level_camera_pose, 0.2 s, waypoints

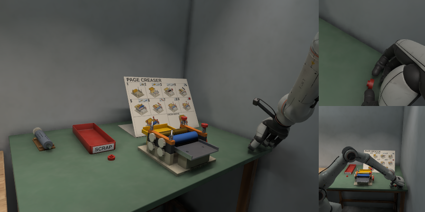R 439 327 838, -35 91 23, 55 0 83, 21, tips 23 37 155, 24 96 157, 9 62 105, -14 57 94, -30 56 85. Base. Camera 335, 2 20 98, 100 -8 0
R610582460465591523555500583021t500500500i500500500m500500500r500500500l500500500 B500500500

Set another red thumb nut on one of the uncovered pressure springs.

R609582460456584530555500583021i500499500l501500499
